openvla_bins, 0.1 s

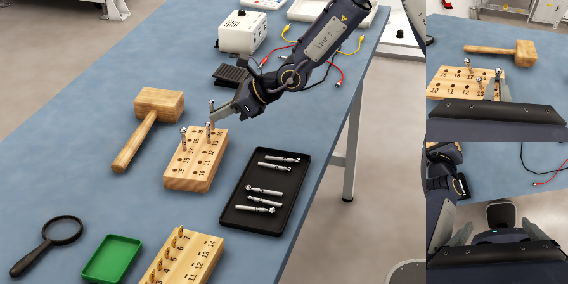R 310 -267 1399, 5 83 56, 44 -52 73, 110. L 8 -65 1484, -77 39 51, 25 -55 79, 9. Camera 872, -5 -83 -56

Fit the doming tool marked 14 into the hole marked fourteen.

128 128 128 128 128 128 255 128 130 129 128 128 128 0
